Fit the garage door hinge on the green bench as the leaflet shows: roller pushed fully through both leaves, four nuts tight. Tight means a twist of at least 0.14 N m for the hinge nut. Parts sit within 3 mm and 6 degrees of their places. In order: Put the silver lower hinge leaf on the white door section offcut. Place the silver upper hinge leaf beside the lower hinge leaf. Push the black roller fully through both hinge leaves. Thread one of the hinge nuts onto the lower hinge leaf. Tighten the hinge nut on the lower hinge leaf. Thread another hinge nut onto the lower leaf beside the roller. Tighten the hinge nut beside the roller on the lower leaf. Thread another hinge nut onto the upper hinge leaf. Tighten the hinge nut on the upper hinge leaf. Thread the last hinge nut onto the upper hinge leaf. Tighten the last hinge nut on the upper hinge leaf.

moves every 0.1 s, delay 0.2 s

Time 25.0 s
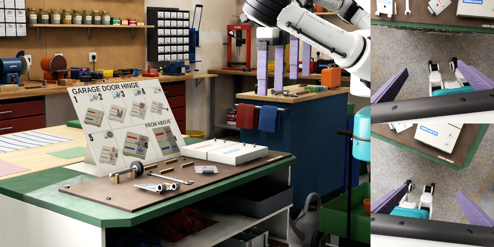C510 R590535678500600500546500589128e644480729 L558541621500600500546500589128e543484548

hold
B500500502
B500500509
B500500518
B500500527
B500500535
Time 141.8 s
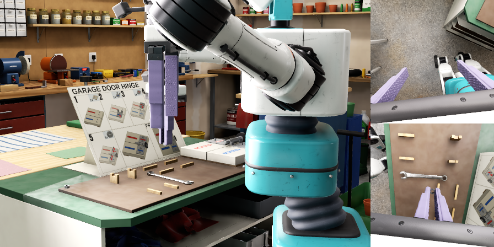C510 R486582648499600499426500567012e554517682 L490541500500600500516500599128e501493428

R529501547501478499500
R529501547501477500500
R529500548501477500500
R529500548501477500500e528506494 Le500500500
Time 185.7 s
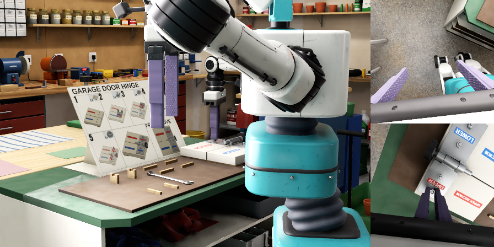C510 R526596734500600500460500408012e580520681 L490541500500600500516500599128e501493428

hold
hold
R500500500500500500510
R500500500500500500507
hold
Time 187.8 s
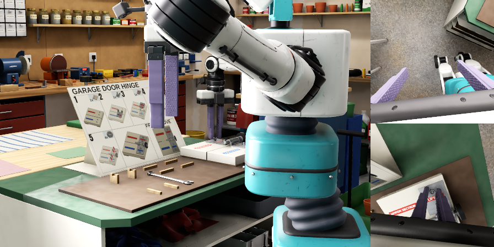C510 R526595734500600500590500544019e580520681 L490541500500600500516500599128e501493428

R500500500500442499500
R500500500500442500500
R500500500501441500500
R500500500501441500500
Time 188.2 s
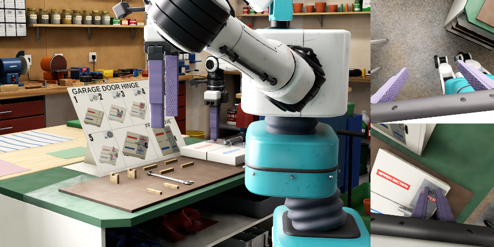C510 R526595734500600499510501599019e579520681 L490541500500600500516500599128e501493428

R500500500500442500500
R500500500500442500500
R500500501500442500500
R500500501500443500500
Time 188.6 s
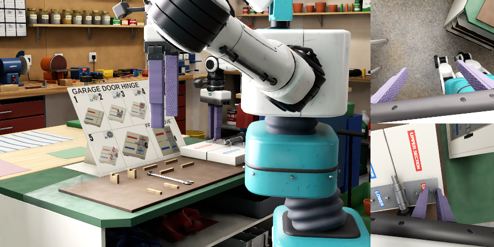C510 R526595734500600500437500578019e580519681 L490541500500600500516500599128e501493428

R500500500501449500500e501502501
R500500499501459500481
R500500500500477500500
hold
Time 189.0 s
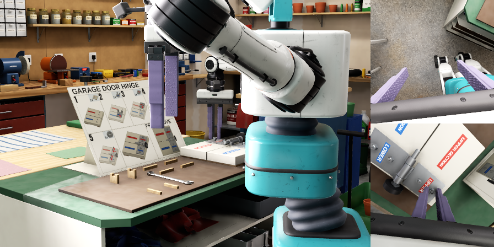C510 R526595734500600500400500501019e580520681 L490541500500600500516500599128e501494429

hold
hold
hold
hold
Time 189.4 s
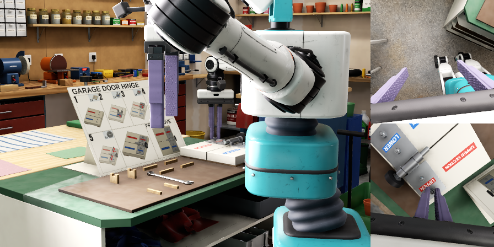C510 R526595734500600500400500495012e579520681 L490541500500600500516500599128e501494429

hold
R500500500500525500500
R500500500500550500500
R499500500500557500500
R499500500500558500500
R499500500500558500500
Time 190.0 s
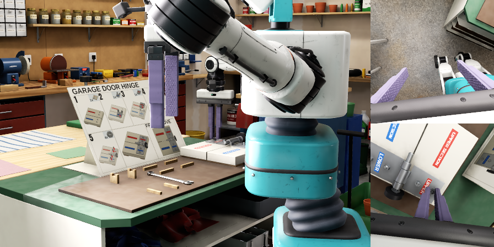C510 R527595734500600500414500552012e579520681 L490541500500600500516500599128e501494429

R499500500500558500500
R499500500500559501500
R499500500500559501500
R499500500500558500500
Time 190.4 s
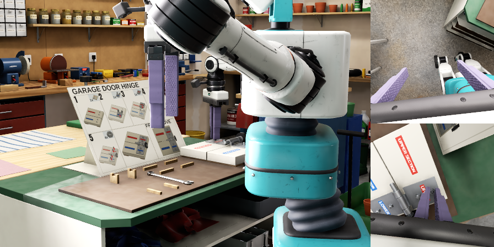C510 R527596734500600500476500597012e579519681 L490541500500600500516500599128e501494429

R499500500500558500500
R499500500500559500500
R499500500500559501500
R499500501500558501500
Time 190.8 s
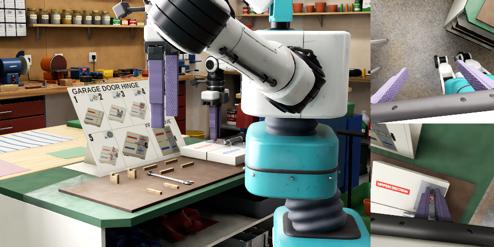C510 R527596734500600500570500572012e579519681 L490541500500600500516500599128e501494429

R499500501500558500500
R499500501500558500500e501503500
R499500501500559501500
R500500501500559501500
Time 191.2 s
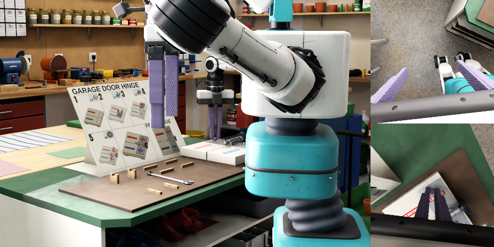C510 R526596734500600500600500491012e579519681 L490541500500600500516500599128e501494429

R500500501500558500500
R500500501500558500500
R500500501501559500500
R500500500501559500500
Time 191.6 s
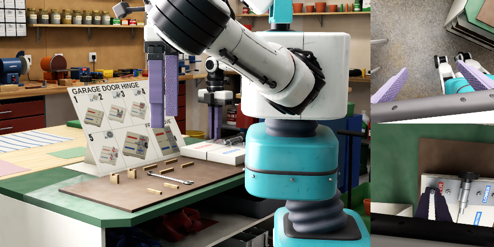C510 R526596734500600499555499416012e579519681 L490541500500600500516500599128e501494429

R500500500500557500500
R500500500500549500500
R500500500500538500510
R500500500500522500507
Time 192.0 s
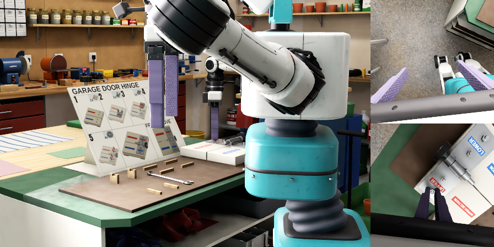C510 R526596734500600500474500403012e579519681 L490541500500600500516500599128e501494429

hold
hold
hold
hold
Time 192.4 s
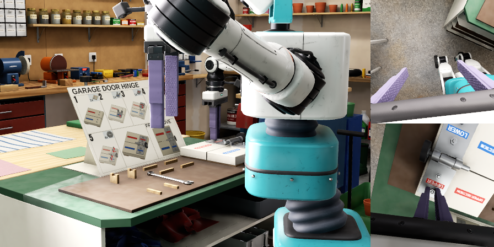C510 R526596734500600500456500410022e579519681 L490541500500600500516500599128e501494429

hold
hold
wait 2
R500500500500475500500
R500500500500450500500
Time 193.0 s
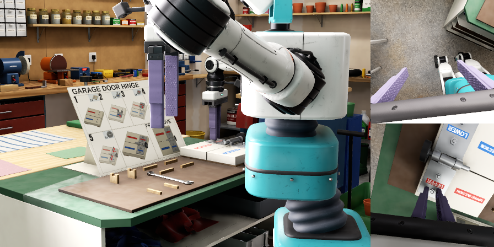C510 R526596734500600500456500410019e579519681 L490541500500600500516500599128e501494429

R500500500500442500500
R500500500500442500500
R501500500500442500500
R501500500500442500500
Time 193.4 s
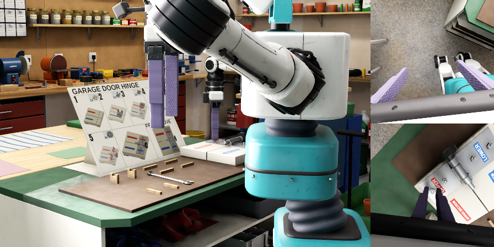C510 R526596734500600500515500401019e579519681 L490541500500600500516500599128e501494429

R500500500500441500500
R500500500500441500500
R500500500500442500500
R500500500500442500500
